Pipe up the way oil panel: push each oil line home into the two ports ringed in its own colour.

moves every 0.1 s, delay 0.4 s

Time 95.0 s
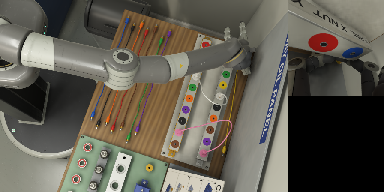C577 R599849373542587525474485595000t500488659i530625657m500506662r470625657e480756332

Ri500492506r500492507
Ri500492506r500492506
Ri500492506r500492506
R499500501i500492505r500494504
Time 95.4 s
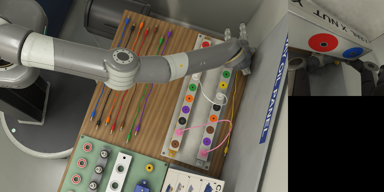C577 R599849373542587526474485595000t500488658i530620661m500506662r470619662e480756332

R499498501i500492505
R499493501i500492505
R499488501t500506496i500492505m500487492r500497502
R498482500t500504498i500492505m500491495r500495503
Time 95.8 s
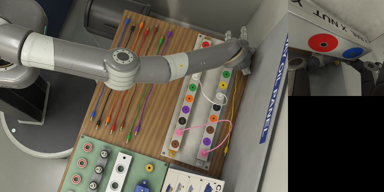C577 R599849374542587526474484595000t500488658i530611668m500506662r470609670e480755332

R497478500i500493503
R496474500i500496502m500491494r500498501
R496474501r500499501
R497483501i500497501r500498501
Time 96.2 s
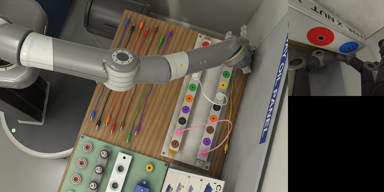C577 R599844374542587526474484595000t500488658i530601674m500506662r470606671e480751330

Ri500498501r500499500
Rr500502498
Ri500499500r500500499
Rr500497501
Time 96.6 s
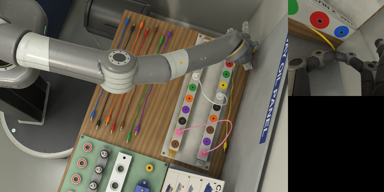C577 R597834374542587526474484595000t500488658i530596676m500506662r470602674e479743327

Rr500494503
Rr500494503
Rr500494503
hold
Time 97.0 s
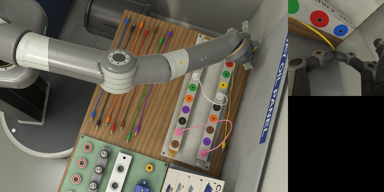C577 R597834374542587526474484595000t500488658i530594676m500506662r470601673e479743327

hold
R499489503499498498500r500499500
R498477506499495496500
R497465509499493495500
R495459511499492494500
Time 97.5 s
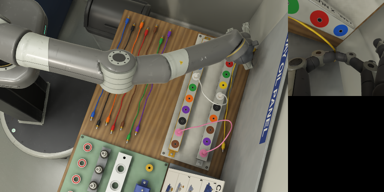C577 R597834374542587526474484595000t500488658i530594676m500506662r470595676e479743327

R495455512500491492500t500505497m500489493
R494454512503490491500m500490494
R493455510505489490500t500506497m500489493e486490472
R493457509507488489500t500507496m500487492
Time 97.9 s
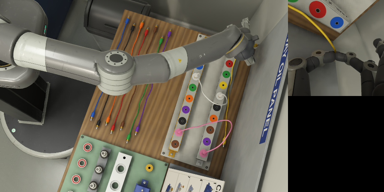C577 R596823378545585528466488593000t500488658i530594676m500506662r470594676e477733322

R493460509509488489500m500486491
R493463508509489490500t500508495m500485490
R495472507508491492500t500509494m500483488
R496479505507493493500m500483489
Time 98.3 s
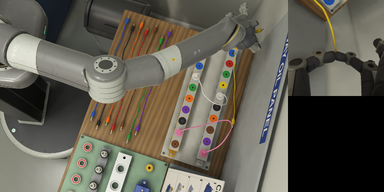C577 R593802383552576539450491586000t500488658i530594676m500506662r470594676e471727311

R496482504506494494500
R495480504505495495500
R494478505505495495500
R494477506505495495500t500507496m500487492
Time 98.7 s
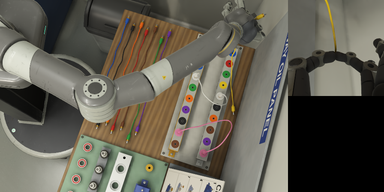C577 R591786387555562556435489575000t500488658i530594676m500506662r470594676e466732302

R492471507505494495500t500506497m500489493
R490463509506493494500t500504497m500491494r500499500
R488458509507493493500
R486457509506493494500t500505497m500489493r500501500
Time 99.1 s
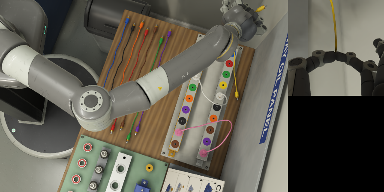C577 R589778389555554563429490570000t500488658i530594676m500506662r470594676e463736297

R483457509505494495500t500507496m500488492r500501500
R481457507504496495500m500487491
R477459505503497496500t500505497m500491494r500499501e489492489
R474461502503497498500r500499500
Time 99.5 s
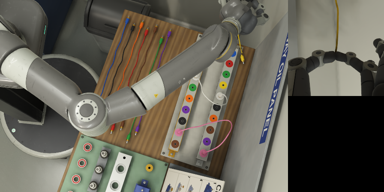C577 R583758394552542574421491561000t500487658i530594676m500505662r470594676e461738294

R472465499502498499500t500506497m500490493
R470467496501499499500m500488492
R467470493m500490493
R466474490t500505497m500490494
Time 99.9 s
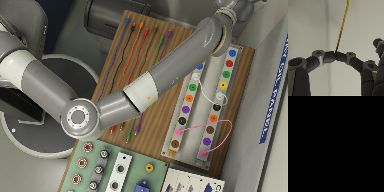C577 R573740396551535579418493556000t500488658i530594676m500505662r470594677e456733289

R465478485500499500500t500506497m500489493r500501500
R464481480t500507496m500487492
R464485475t500508496m500486491
R465490471t500509495m500485490
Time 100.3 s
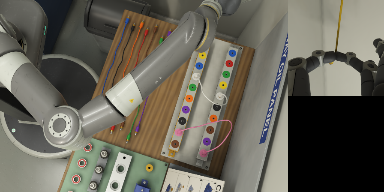C577 R558726393551534579417493556000t500488658i530594676m500505662r470594676e445724282

R467494467m500483489
R469497464
R472498462e469521482
R475500460e475533484
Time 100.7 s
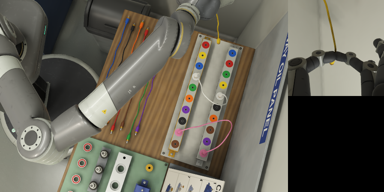C577 R542720383551534579417494556000t500488658i530594676m500505662r470595676e430722272

R478502457t500510494e475534486
R480504454e474527489
R481504453
R483505453
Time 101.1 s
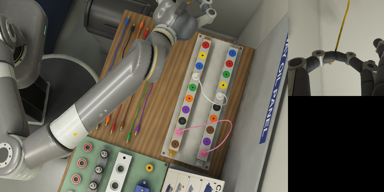C577 R529719366551534579417494556000t500488658i530594676m500505662r470595676e415731264

R486506452
R487507452
R487507451e486523498
R487507451e492528500
